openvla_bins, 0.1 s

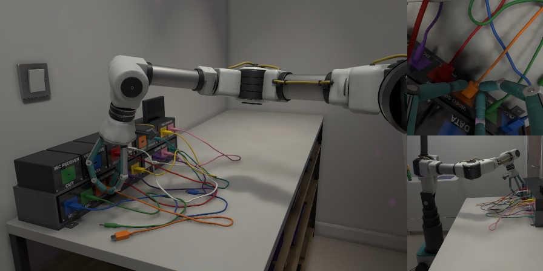R -248 133 848, -28 87 40, -30 32 -90, 18, tips 0 -20 199, 13 6 197, -2 11 197. Base. Camera 393, -1 -97 -25

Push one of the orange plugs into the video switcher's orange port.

132 120 125 128 128 128 29 128 129 128 128 129 129 126 125 129 128 128 128
